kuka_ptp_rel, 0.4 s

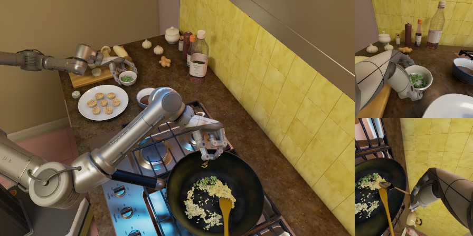R joints 51 83 -26 74 -141 78 165, 639 -729 1146, -17 -76 -62, 98 -14 -11, 0, tips 18 40 122, 20 56 124, 7 47 72, -11 45 64. L joints 44 27 -48 102 19 -57 88, 714 -30 942, 16 -63 -76, -99 -10 -12, 75, tips 11 -5 134, 26 -100 135, 7 -94 135, -11 -47 60. Torso joints 709. Camera 285 -993 1814, 40 52 -76, 79 -61 1

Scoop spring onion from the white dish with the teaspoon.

R: PTP_REL {A1 3.86, A2 -2.37, A3 -0.29, A4 2.79, A5 1.13, A6 4.51, A7 -2.21}
R: GRIP(0.4)
L: GRIP(60.6)
